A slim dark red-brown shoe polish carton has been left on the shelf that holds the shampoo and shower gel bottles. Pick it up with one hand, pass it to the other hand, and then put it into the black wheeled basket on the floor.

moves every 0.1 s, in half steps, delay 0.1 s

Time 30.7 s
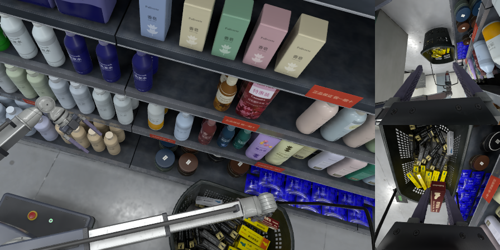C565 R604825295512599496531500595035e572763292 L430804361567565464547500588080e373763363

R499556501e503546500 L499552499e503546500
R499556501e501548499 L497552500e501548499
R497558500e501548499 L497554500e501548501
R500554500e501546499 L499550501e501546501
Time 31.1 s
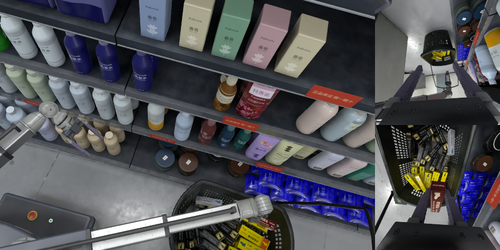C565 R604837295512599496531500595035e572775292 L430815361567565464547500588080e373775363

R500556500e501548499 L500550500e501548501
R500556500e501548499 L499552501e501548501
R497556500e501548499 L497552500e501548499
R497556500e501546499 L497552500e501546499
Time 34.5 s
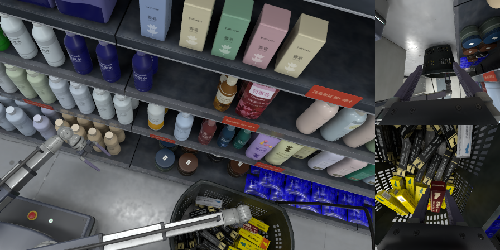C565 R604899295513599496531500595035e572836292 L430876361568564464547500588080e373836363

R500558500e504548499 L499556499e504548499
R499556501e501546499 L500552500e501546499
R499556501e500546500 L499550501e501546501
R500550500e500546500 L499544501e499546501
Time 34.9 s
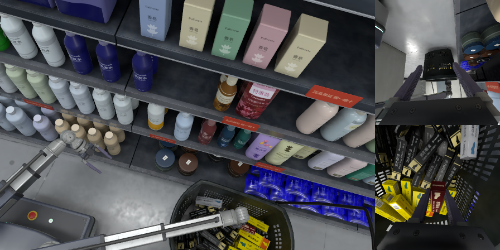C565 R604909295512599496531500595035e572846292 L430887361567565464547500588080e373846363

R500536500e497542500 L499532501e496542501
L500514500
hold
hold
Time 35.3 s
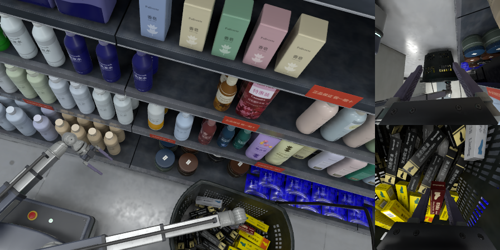C565 R604917295513599495531500595035e571854293 L430894361568564464547500588080e373854364

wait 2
R499496499500500500521
hold
R500496500
hold
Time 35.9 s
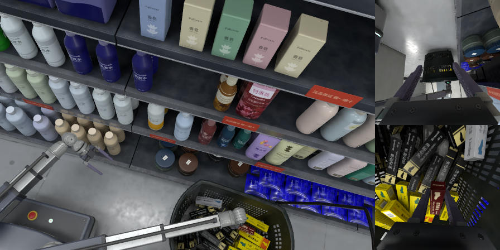C565 R604916295513599496531500595037e572854292 L430894361568564464547500588080e373854363

hold
hold
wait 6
R500494500
R500488500 L499490499
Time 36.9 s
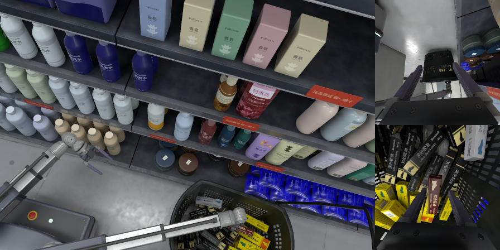C565 R604916295513599496531500595056e572854292 L430894361568564464547500588080e373854363

R500478500e501482499 L499478499e500482500
R500464500e501468499 L500464500e500468500
R500452500e499458499 L499454501e500458503
R500440500e497452500 L499444501e497452503
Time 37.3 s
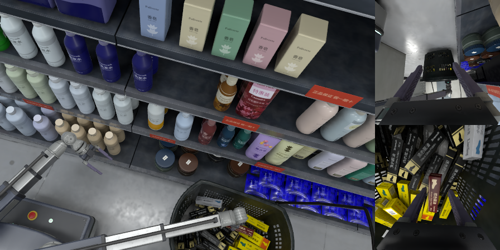C565 R604913295513599496531500595056e572851292 L430891361568564464547500588080e373851363

R500434500e494452500 L500438500e496452501
R500436500e497452500 L500438500e497452503
R499434499e497452500 L499440499e499452501
R499436499e499452499 L499444499e499452501
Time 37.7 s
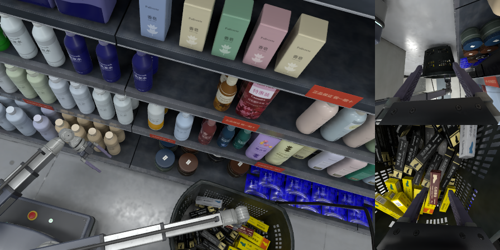C565 R604902295514599495531500595056e571838293 L430879361569562463547500588080e372838364

R500434500e499452499 L500442500e500452500
R500436500e500452500 L500444500e501452501
R500436500e500452500 L499446501e500452500
R499436501e499452499 L499444501e500452500
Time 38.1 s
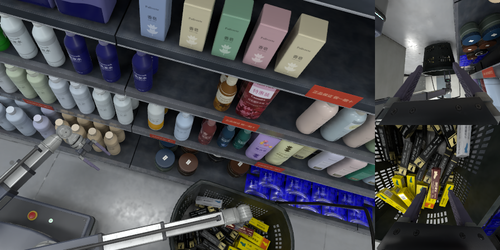C565 R604893295514599495531500595056e571831292 L430870361569562463547500588080e372831364

R499436501e499454499 L500444500e500454500
R499436501e497454500 L499444499e500454500
R499436499e499452499 L499444499e500452500
R499436499e499452499 L500444500e500452500
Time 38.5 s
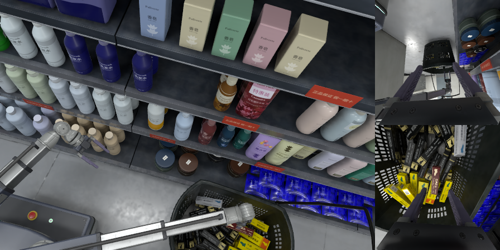C565 R604883295514599495531500595056e571821293 L430860361569562463547500588080e372821364

R500440500e501452499 L500448500e501452501
R500450500e504452499 L500458500e504452499
R500464500e504468499 L497470500e504468499
hold
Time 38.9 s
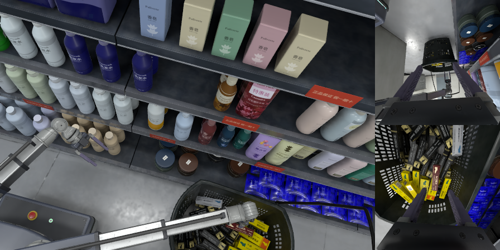C565 R604873295513599496531500595056e572811292 L430851361568563463547500588080e373811363

hold
L500498500
hold
hold
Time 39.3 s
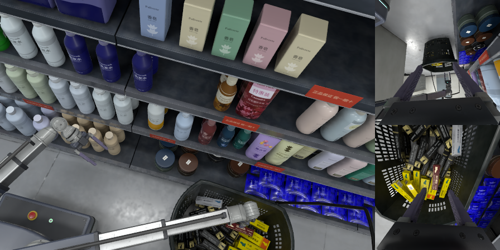C565 R604871295513599496531500595056e572809292 L430849361568564464547500588080e373809363

hold
hold
hold
hold
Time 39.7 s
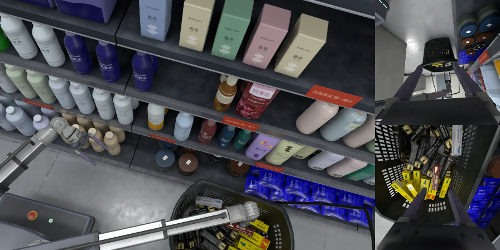C565 R604871295513599496531500595056e572809292 L430849361568564464547500588080e373809363

hold
hold
hold
hold
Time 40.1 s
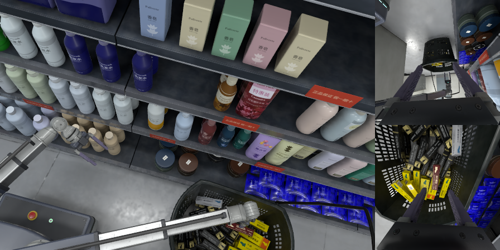C565 R604871295513599496531500595056e572809292 L430849361568564464547500588080e373809363

done
